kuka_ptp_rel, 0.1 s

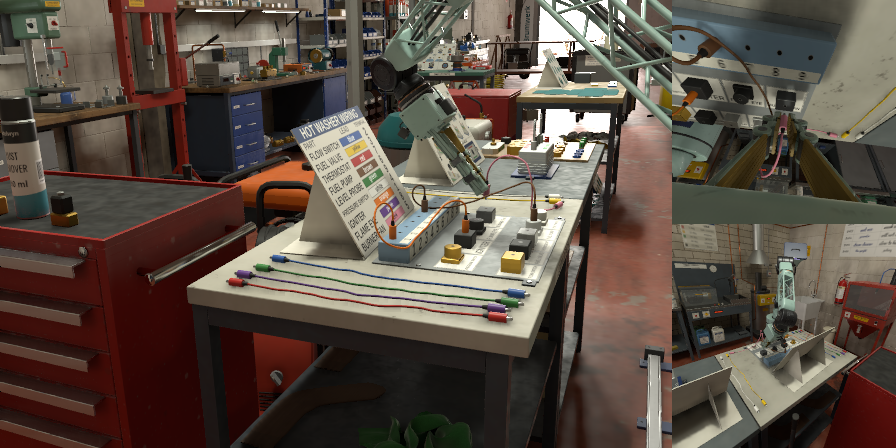R joints 37 50 76 -22 86 -29, 567 -562 954, -61 0 -79, 0 -100 0, 13. Torso joints 46. Base. Camera 231 980 1315, 40 -87 -28, -91 -41 -3

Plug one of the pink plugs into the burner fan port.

PTP_REL {A1 -0.18, A2 0.56, A3 -0.19, A4 -0.42, A5 0.19, A6 0.46}
GRIP(0.3)
